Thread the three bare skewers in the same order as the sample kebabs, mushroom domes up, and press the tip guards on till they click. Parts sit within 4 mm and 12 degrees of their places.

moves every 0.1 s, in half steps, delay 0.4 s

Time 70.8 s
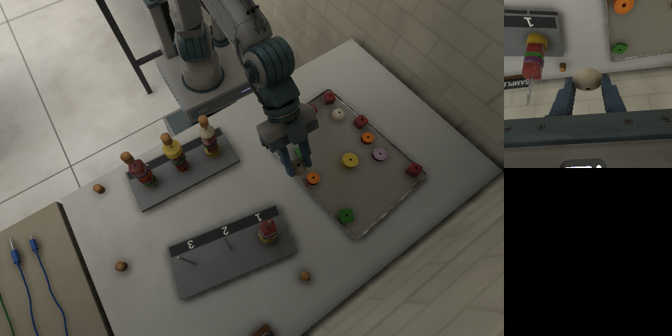C566 R522637304530580448587500549034e457576409

R464490432
R477496455500504500500
R487500479
hold
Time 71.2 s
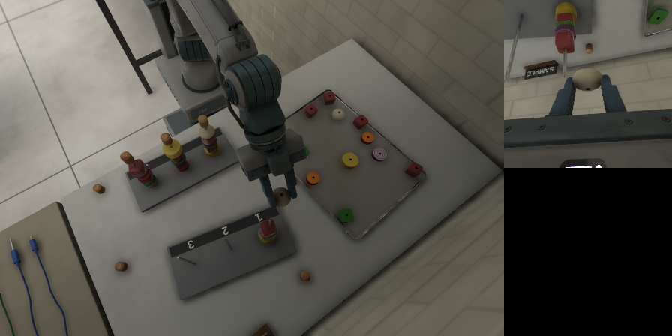C566 R511631285524580445592499539034e457580397

hold
R502498501
R500500500
R500510500
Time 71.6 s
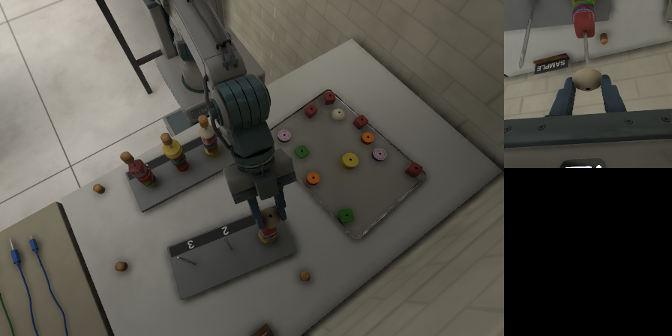C566 R507630276522580444593500536034e457584390

R500522500
R500526500
R499524502
R499520502
R500520500
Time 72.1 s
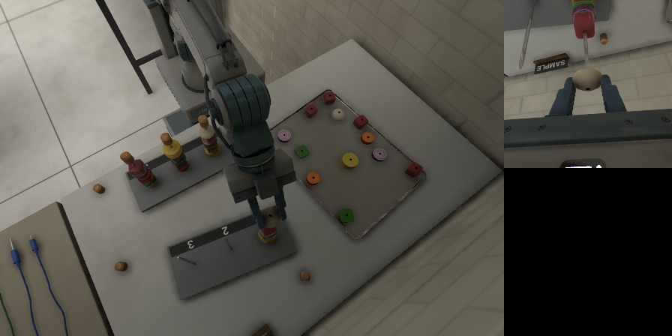C566 R507631276522580444593500536034e457584390

R500526500
R500534500
R500544500
R500548500
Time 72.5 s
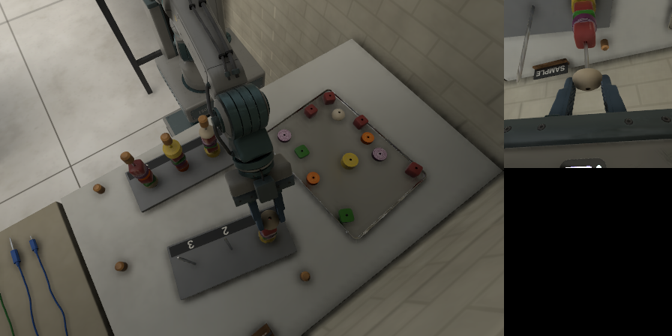C566 R507636277522580444593500536034e457584390

R500540500
R500526500500500500522
R499514502
R500504500
